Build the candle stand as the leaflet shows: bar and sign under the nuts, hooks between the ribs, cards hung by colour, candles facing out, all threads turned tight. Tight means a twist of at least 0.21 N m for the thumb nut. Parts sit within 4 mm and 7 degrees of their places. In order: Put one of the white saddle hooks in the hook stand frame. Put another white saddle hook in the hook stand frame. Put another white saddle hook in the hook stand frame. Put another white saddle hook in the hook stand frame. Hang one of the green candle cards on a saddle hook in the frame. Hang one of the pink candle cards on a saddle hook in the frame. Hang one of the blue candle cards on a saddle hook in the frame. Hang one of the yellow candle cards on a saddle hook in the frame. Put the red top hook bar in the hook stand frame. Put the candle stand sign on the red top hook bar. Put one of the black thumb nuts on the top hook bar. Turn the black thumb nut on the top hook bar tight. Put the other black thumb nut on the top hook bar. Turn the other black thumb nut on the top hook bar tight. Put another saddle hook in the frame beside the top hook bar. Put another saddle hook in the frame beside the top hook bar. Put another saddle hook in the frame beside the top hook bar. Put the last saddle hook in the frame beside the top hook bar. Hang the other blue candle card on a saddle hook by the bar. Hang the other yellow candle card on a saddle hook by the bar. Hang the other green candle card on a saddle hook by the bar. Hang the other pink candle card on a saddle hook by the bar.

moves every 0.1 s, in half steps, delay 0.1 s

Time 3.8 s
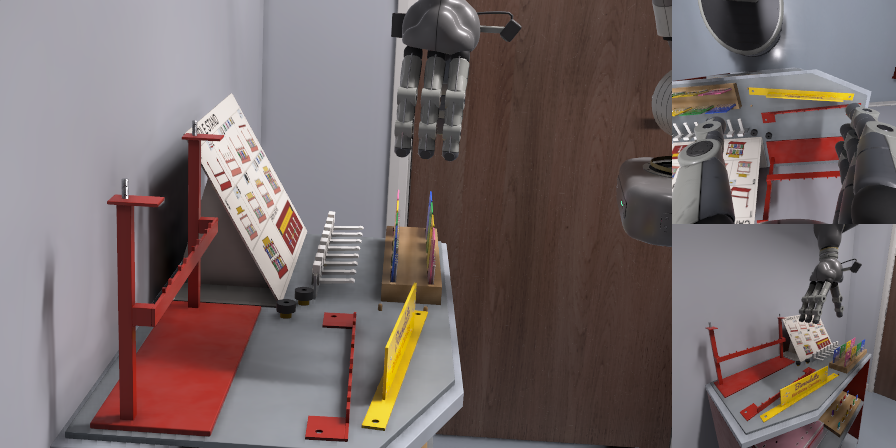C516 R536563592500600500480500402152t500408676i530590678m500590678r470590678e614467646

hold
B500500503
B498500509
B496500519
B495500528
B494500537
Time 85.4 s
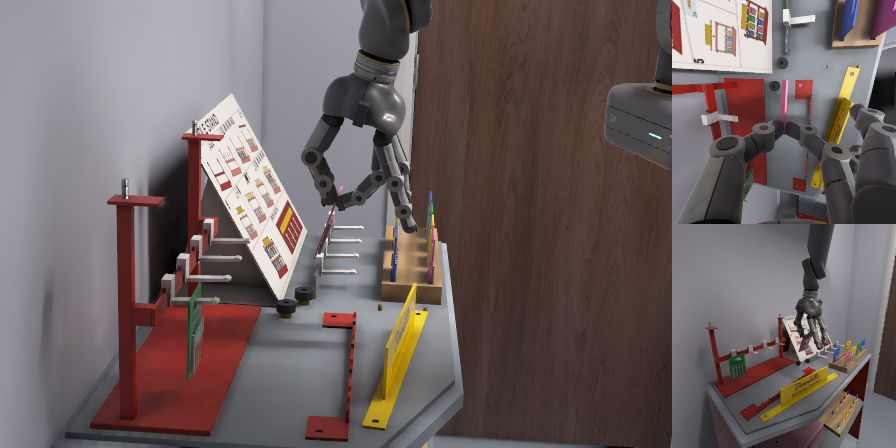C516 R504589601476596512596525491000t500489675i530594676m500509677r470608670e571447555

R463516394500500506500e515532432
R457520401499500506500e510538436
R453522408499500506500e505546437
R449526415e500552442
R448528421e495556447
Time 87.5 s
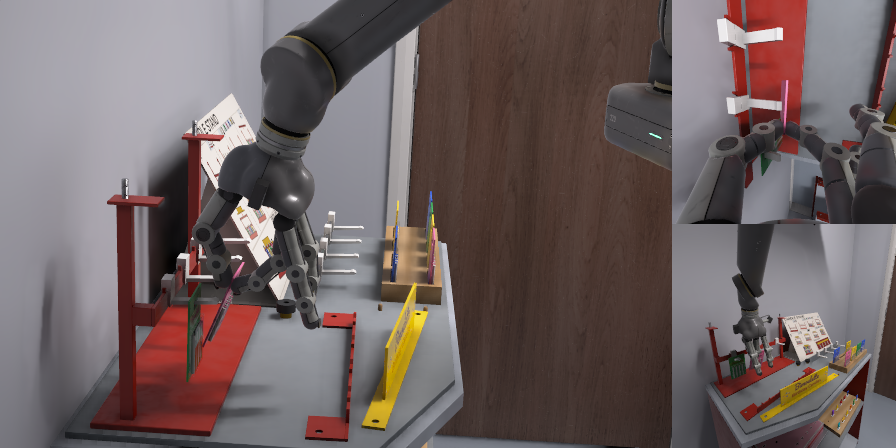C516 R472603551470594514595531491000t500489675i530594676m500509677r470608670e571480520

R472502503
R475504502
R479504501
R489502501
R498500501
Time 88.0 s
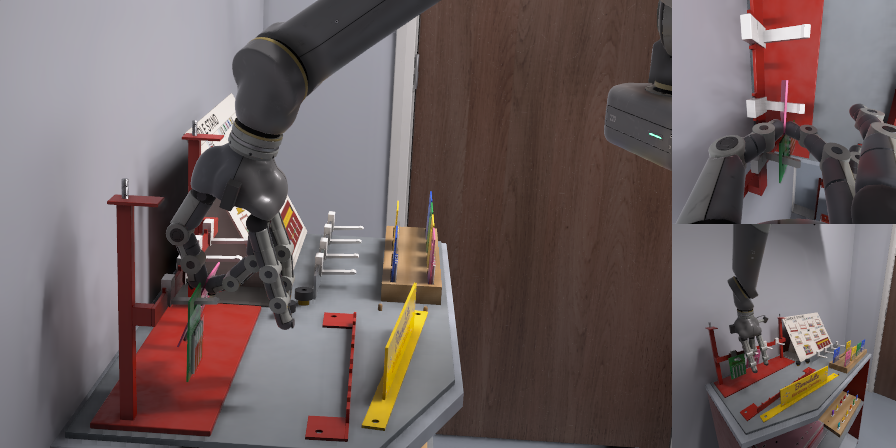C516 R465603552470594514595531491000t500489675i530594676m500509677r470608670e566484522

hold
hold
R500500500501500502500t500507497m500490496
Rt500502499m500497499
R500500500501500504500t500499500m500501500
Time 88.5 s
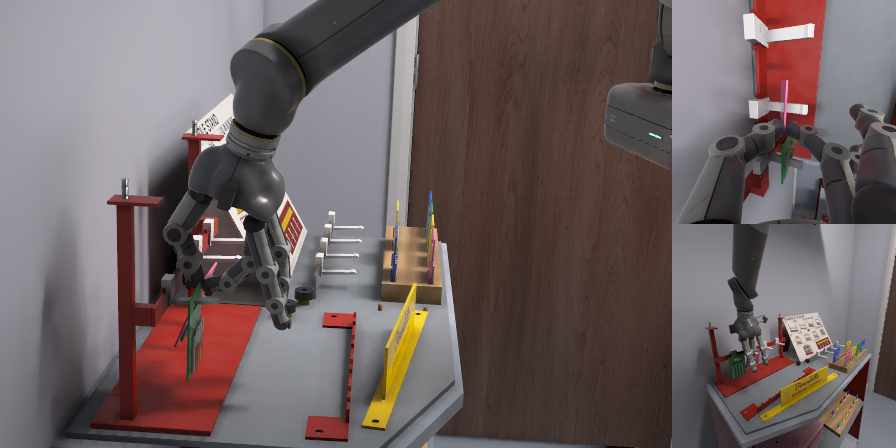C516 R464603552469594515594532491000t500489675i530594676m500509677r470608670e566484521

Rt500498500m500502500
R502500500500500502500t500497500m500503500
Rt500496500m500504500
Rt500493500i500514493m500506500r500508494
Ri500520489r500507495
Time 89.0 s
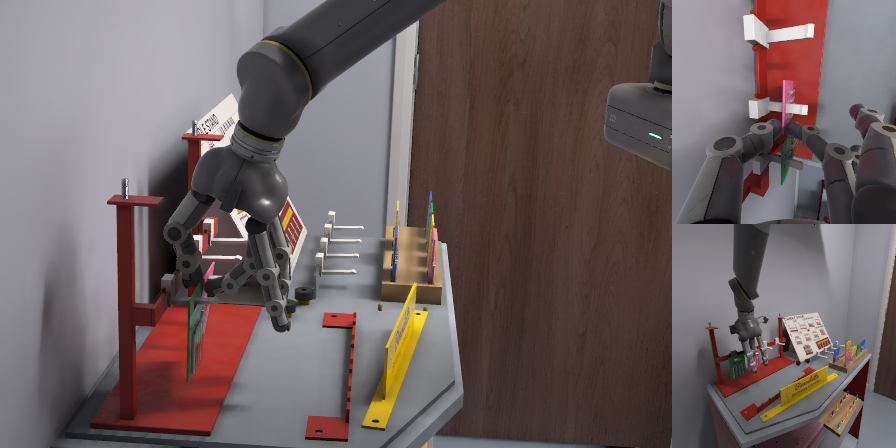C516 R465603552467593515594534491004t500485676i530594676m500513678r470608670e567484521

Rr500513490
Ri500517488m500502500r500510492
Rr500509492
Rt500498501i500509493r500506495
Ri500505496
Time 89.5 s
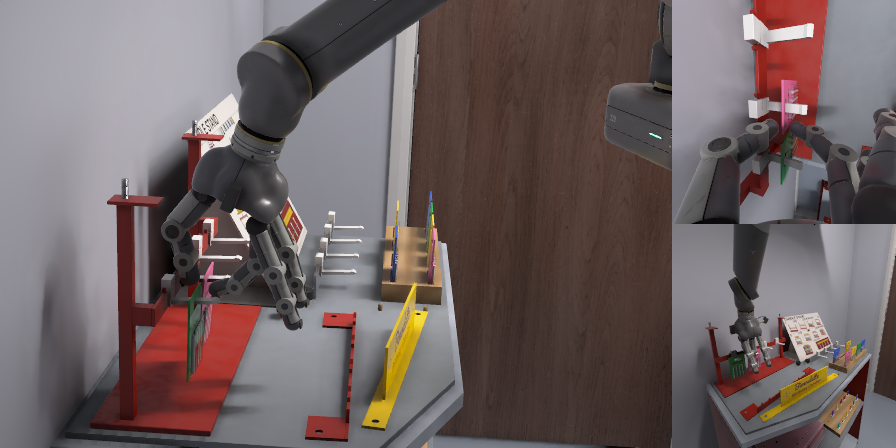C516 R465604552467593515594534491014t500481675i530619661m500518678r470620661e567484521

R498488500t500497501i500503497
R498472500500500498500r500501499
R502462500499500496500i500501499
R510460500499500496500t500499500
R527466499t500501500i500501500
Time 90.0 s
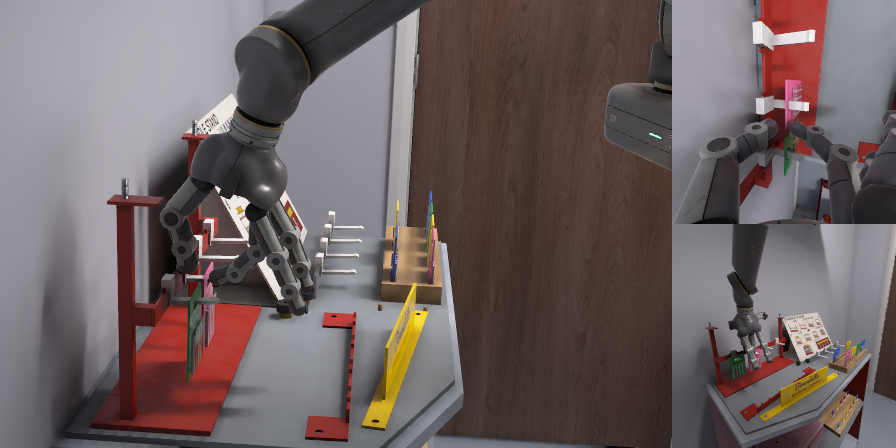C516 R465598552469594515594533491016t500479676i530624657m500518678r470624657e568481521

R546474497500502498500t500501500
R557478504500502498500
R563480514501500496500
R558488531500500494500
R549496551500500494500
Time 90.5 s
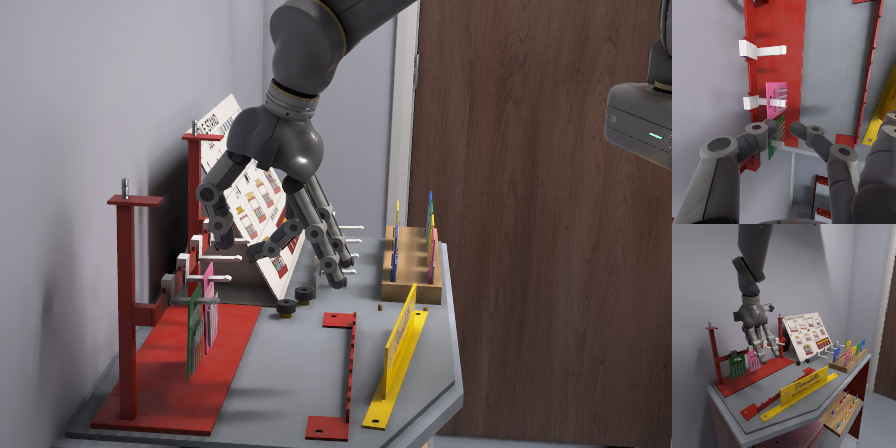C516 R476591552470594515595531490016t500479676i530625657m500518678r470625657e577471521

R546502573498498491500
R550506589499498487500
R554506598499500487500
R553506600497500487500
R553506600497498487500
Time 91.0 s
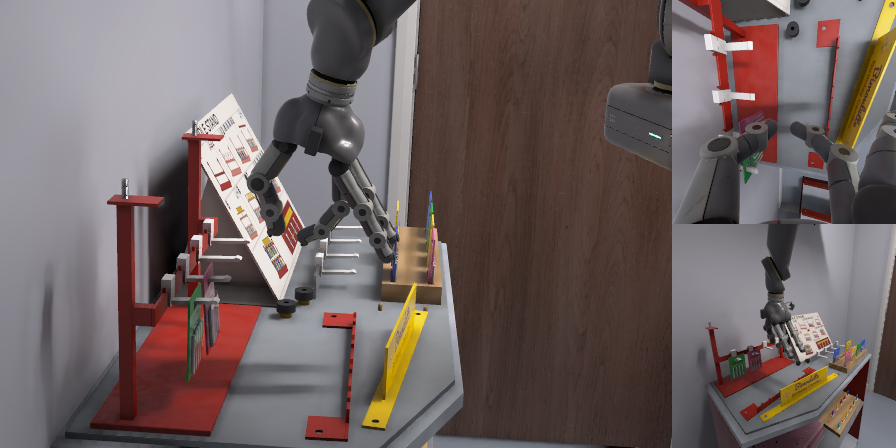C516 R492591573479597513597523491016t500479676i530625657m500518678r470625657e575461532

R555508602500498485500e467472566
R555508602500500485500e467478566
R555506600497500487500e468486562
R553506600497498487500e468492560
R553508600499498487500
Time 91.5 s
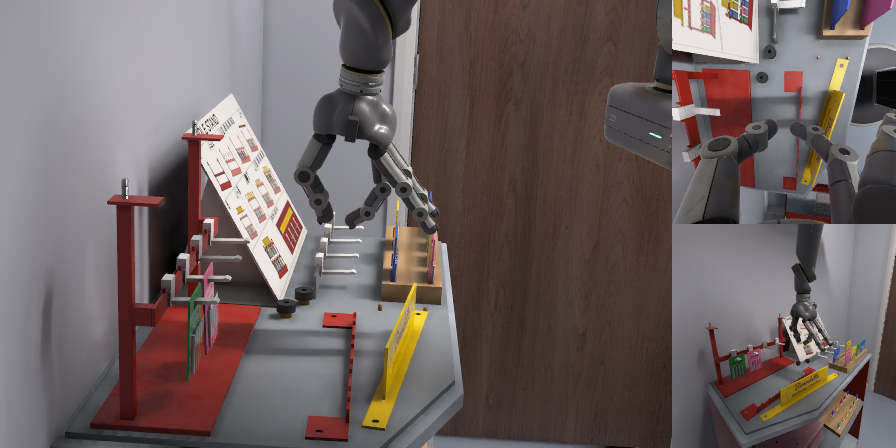C516 R507593601490599511599510492016t500479676i530625657m500518678r470625657e566453550

R555510600499500489500
R555512600499500489500
R550514595
R544518587501500496500
R536522569500500498500
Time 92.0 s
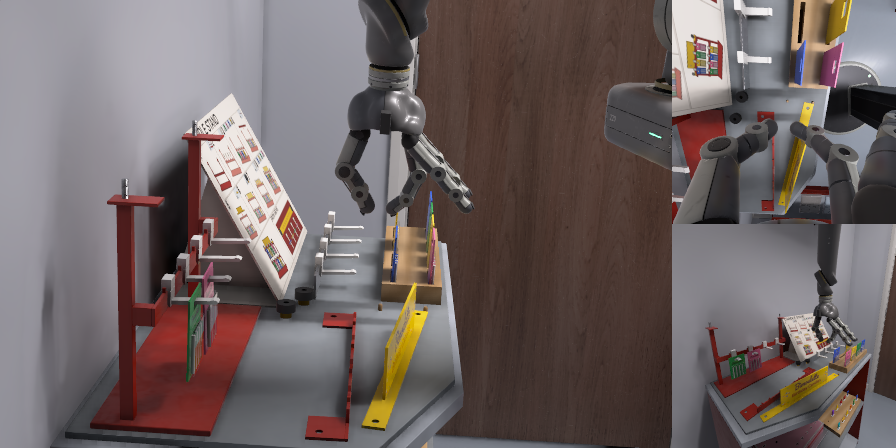C516 R522597629499600509600501494016t500479676i530625657m500518678r470625657e557452569

R527526550
R515530531
R505534514
R501526502
hold
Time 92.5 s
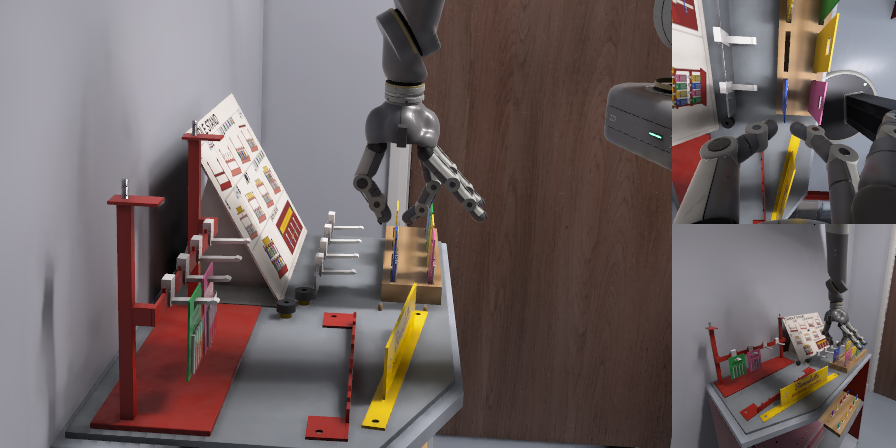C516 R528604641500600509600500494016t500479676i530625657m500518678r470625657e551456581

hold
R500498500
hold
hold
hold
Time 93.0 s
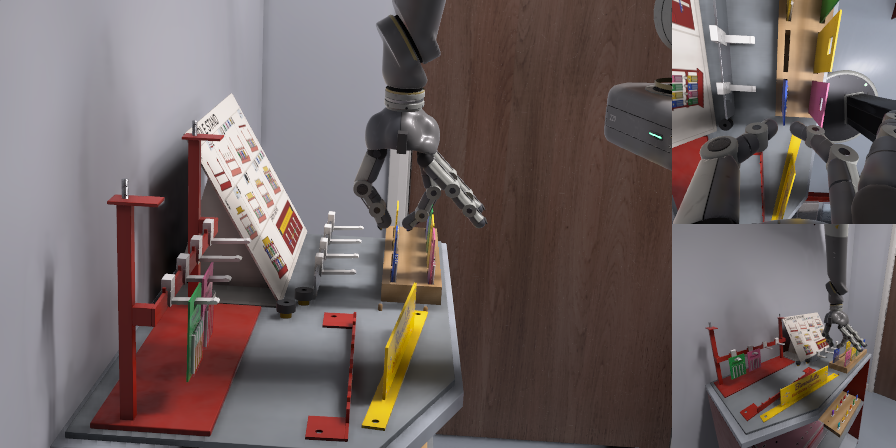C516 R528606641500600509600500494016t500479676i530625657m500518678r470625657e550457581

R500514500
R500530500498500500500
R500536500
R500532500
R500518500
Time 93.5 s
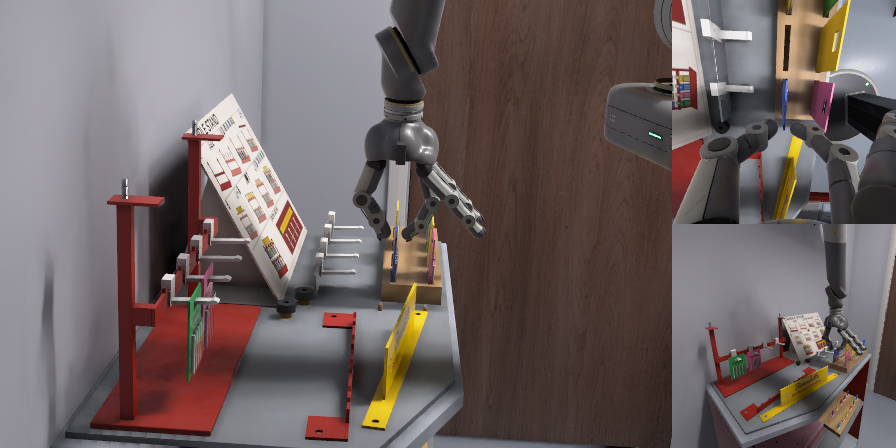C516 R528610641501600508600500494016t500479676i530625657m500518678r470625657e547460584

hold
hold
Rt500505500m500497501
Rm500496501
Rt500505500m500496500
Rt500505500m500494500
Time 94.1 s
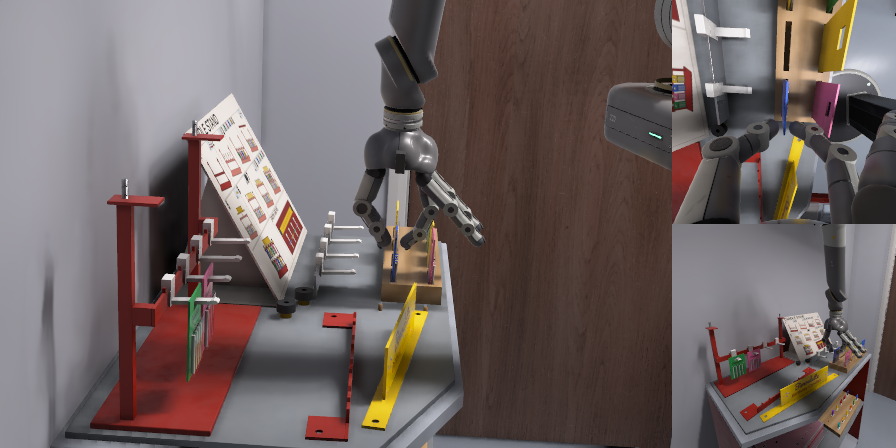C516 R528613641500600508600500494013t500481676i530625657m500517678r470625657e546461585

Rt500505500m500494500
Rt500505500
R500496500t500505500m500495500
R500480500t500503498i500499501m500494497r500498501
R500464500t500506497i500495504m500488494r500494505
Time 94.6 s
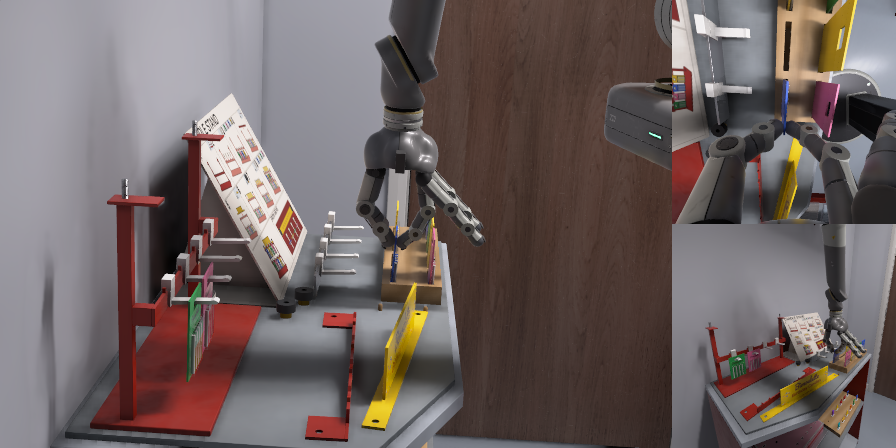C516 R528613641500600508600500494000t500488676i530625657m500511679r470625657e546461585

R500456498t500509495i500491507m500484492r500493506
R500458500i500492507m500486493r500492506
R500474500t500509496i500492506m500486494r500492506
Ri500492506r500492506
Ri500492506r500492505
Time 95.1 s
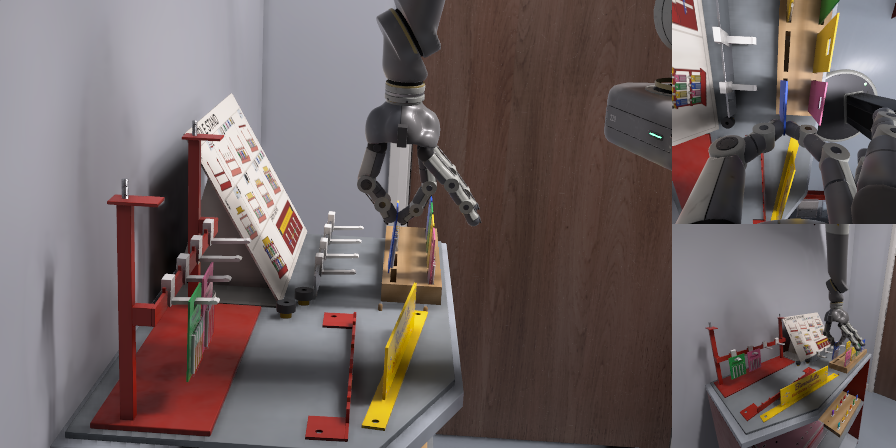C516 R528603641500600508600500494000t500489675i530616664m500509678r470615664e552455581

Ri500492505r500492505
R500498500i500493504r500492505
R498484500i500497502r500492505
R496464501i500496502r500492505
R492442498i500496502r500493504
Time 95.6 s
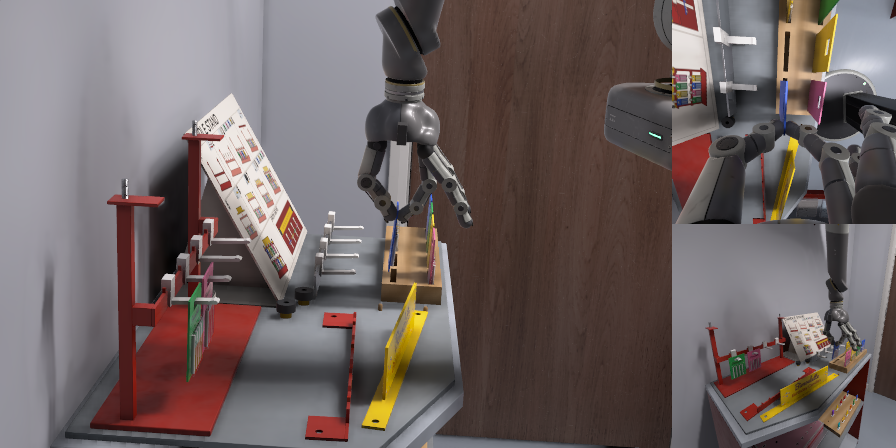C516 R528602641500600508600500494000t500489675i530605672m500509678r470604672e552455580

R486426490i500497501
R476428473501500504500i500497501
R466440454502500509500i500496502
R460466436501502511500e540478463
R457492425501502511500i500495502r500499500e527490466
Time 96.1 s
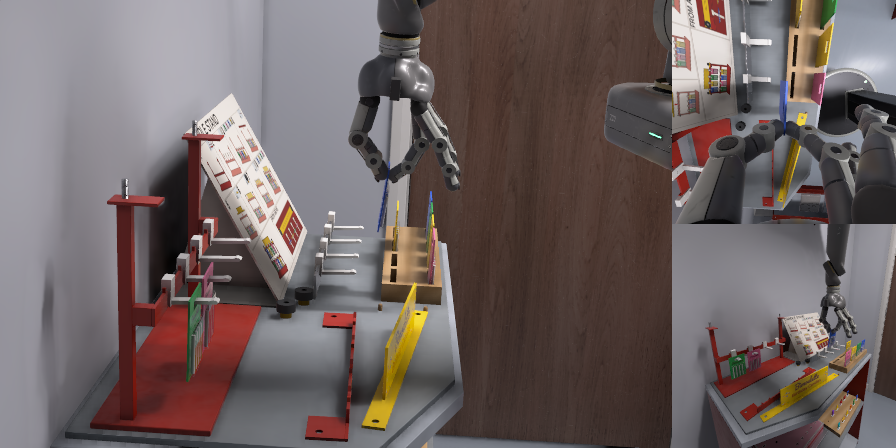C516 R523584636497600509600504494000t500489675i530600674m500509678r470597676e564446571

R451512417501502513500e517500463
R448520411500502515500e512506460
R447522408502500515500r500498500
R445524408502500515500
R446526412500500515500
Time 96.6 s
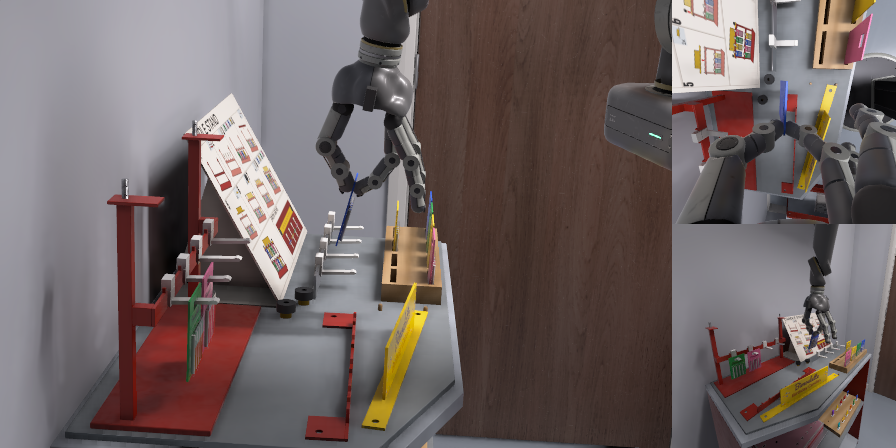C516 R509586613485598511598516492000t500489675i530595676m500509678r470596676e569446559

R446526418499500512500
R445526424500500510500
R444526426
R445528431500500506500
R446528435
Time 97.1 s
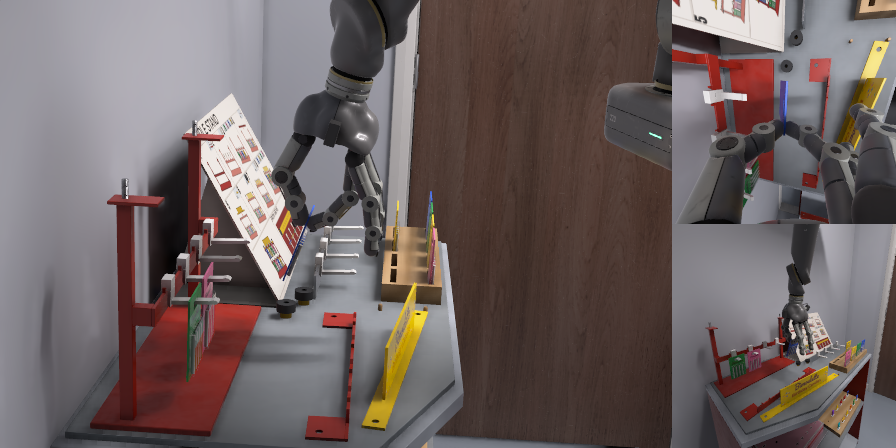C516 R493594590476596511596525491000t500489675i530595676m500509678r470594676e567455546

R447528439
R450526444500500502500
R459522457
R472514470
R487506486
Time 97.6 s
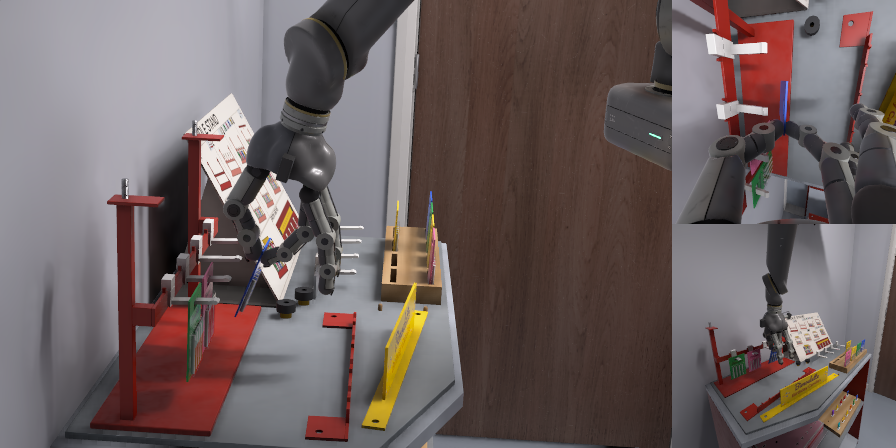C516 R480601574474596512596527491000t500489675i530595676m500509678r470594676e564468535

hold
hold
hold
hold
hold
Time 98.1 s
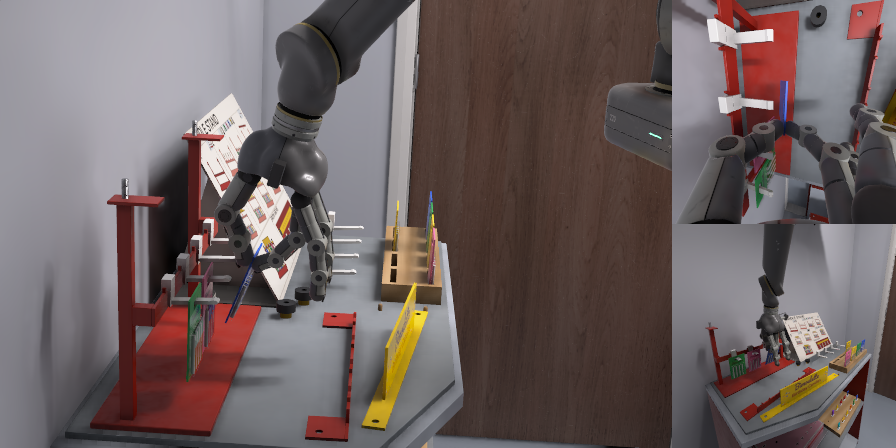C516 R478602572473596512596528491000t500489675i530595676m500509678r470594676e563470534

hold
R489502501502502500500
R477502502501504502500
R470502503501504502500
R468500504502502500500
R470502503
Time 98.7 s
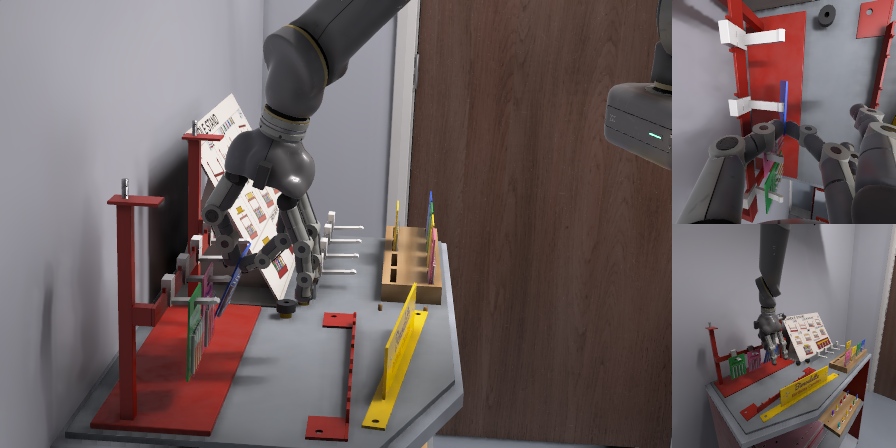C516 R473603573473595513595529489000t500489675i530595676m500509678r470594676e562473532

R471502501
R475504502
R479504503
R487502501
hold
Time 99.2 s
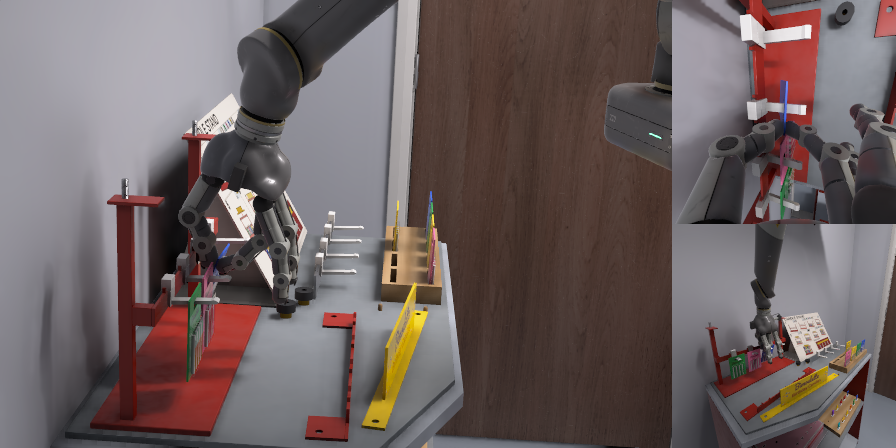C516 R466604573473595514595528489000t500489675i530595676m500509678r470594676e558479533

hold
hold
R500500500500500502500t500507497m500489495
R500500500501500504500t500502499m500496498
R502500500501500504500t500499500m500501500
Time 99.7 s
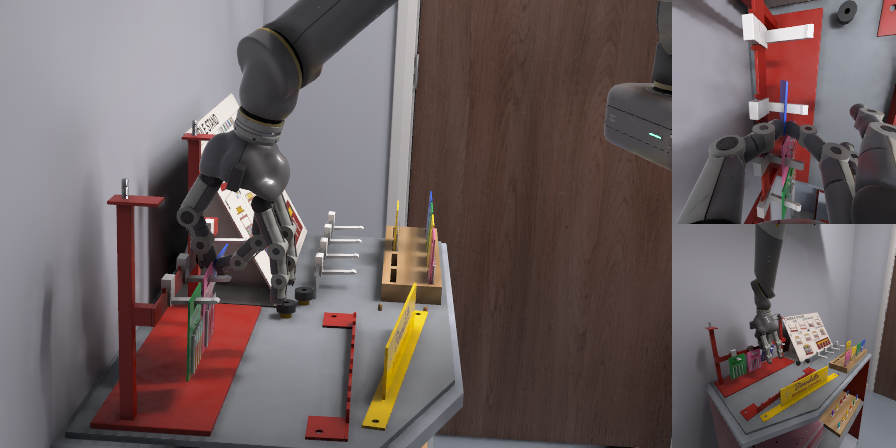C516 R466604573472595514595530489000t500489675i530595676m500509678r470594676e558479533

R502502500501500504500t500498500m500502500
Rt500497500m500503500
Rt500496500m500504500
Rt500492500i500514492m500507500r500514493
Rt500494500i500520489r500517491
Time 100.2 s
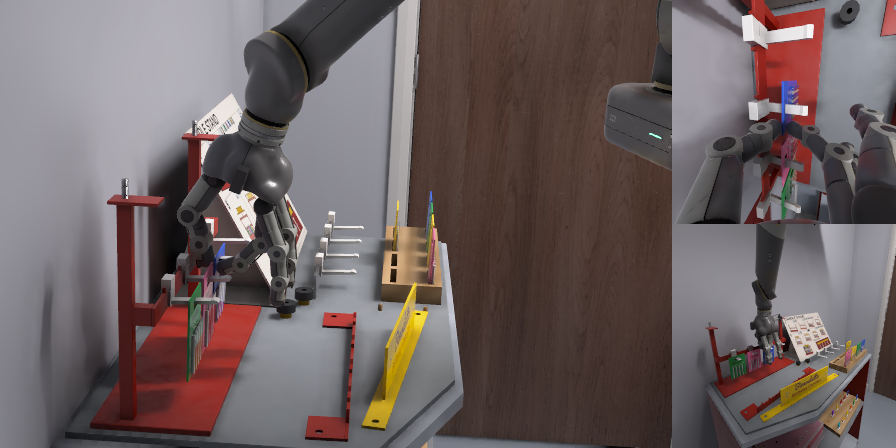C516 R466604573469594514594532490006t500485676i530595676m500514678r470594676e559478533

Ri500520488r500521488
Rt500497501i500517488r500515490
Rt500497501i500511491r500512491
Rt500496501i500508494r500509493
Ri500504496
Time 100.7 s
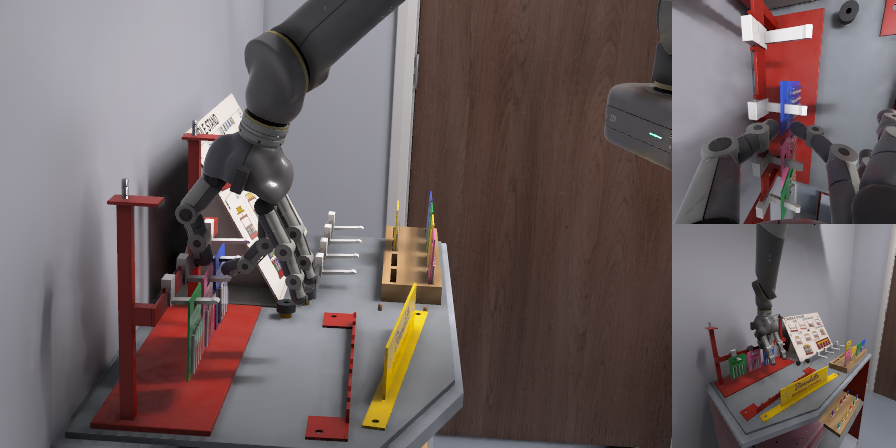C516 R466604573470594514594532490014t500481675i530621660m500519678r470619661e559478532

R498488500t500495501r500504497
R498470500499500498500
R502460500499500496500i500505496
R510460500500500494500t500498501i500505496
R527466499t500501500
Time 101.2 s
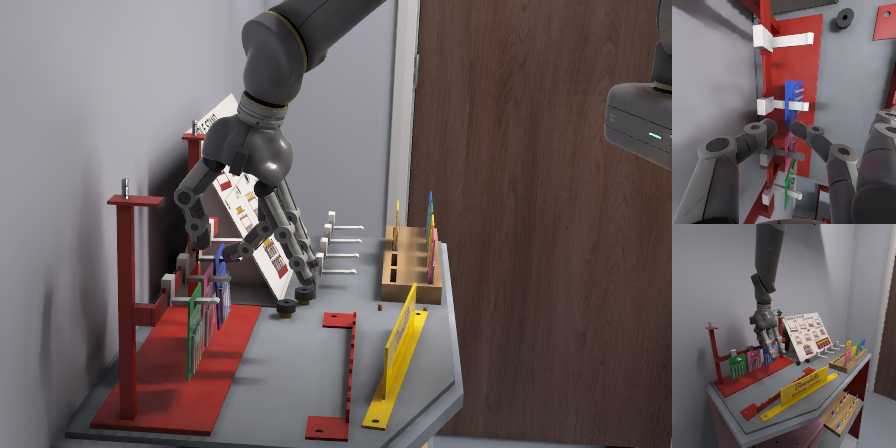C516 R466597573472595514595530490018t500477676i530621660m500519678r470625657e560475533

R546472499t500502500
R561476505
R564480518500500498500
R557488537499500496500
R545496559500500494500
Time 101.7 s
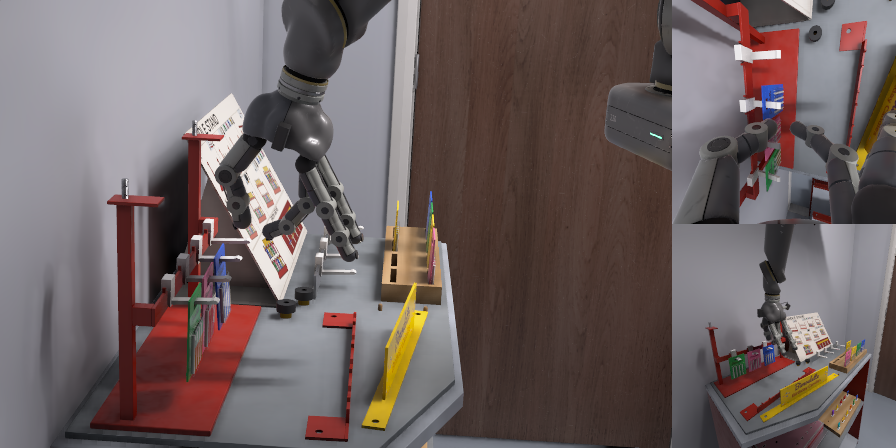C516 R479591575473595514595529490017t500479676i530625657m500519678r470625657e569465533

R542502581500500492500
R544506598499498489500
R545506606499498489500e469472575
R546506611499500489500
R549506609499500489500
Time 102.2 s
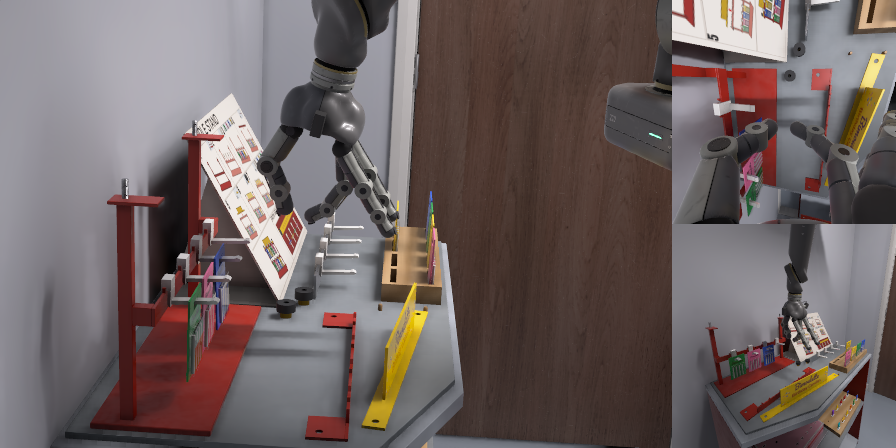C516 R493591600481597512597521491016t500479676i530625657m500519678r470625657e565456547

R549506607499498489500
R549506609499498489500
R546506611498500491500
R547508609498500491500
R547506609499498489500
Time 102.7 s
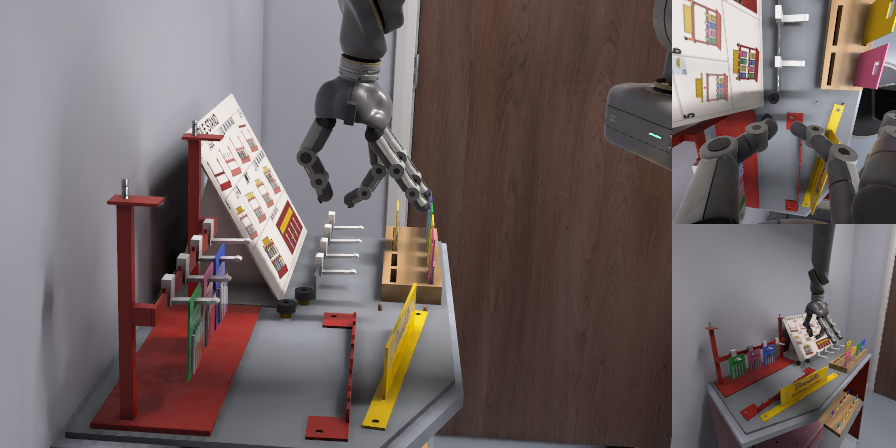C516 R505593628488599511599512492016t500479676i530625657m500519678r470625657e557453568

R547506609499498489500
R547506609499498489500
R549508609500500492500
R549510607500500492500
R549514601
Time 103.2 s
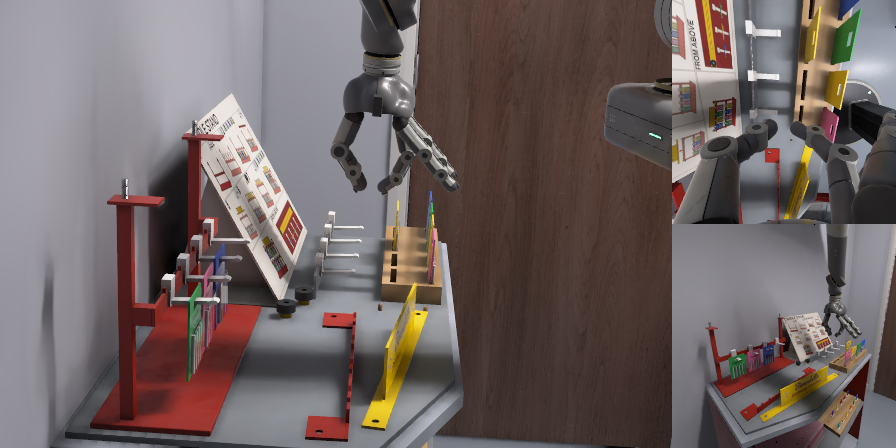C516 R520595661498600509600502493016t500479676i530625657m500519678r470625657e550457588

R546518594500500498500
R538522578500500498500
R529526557
R516530533
R509534515
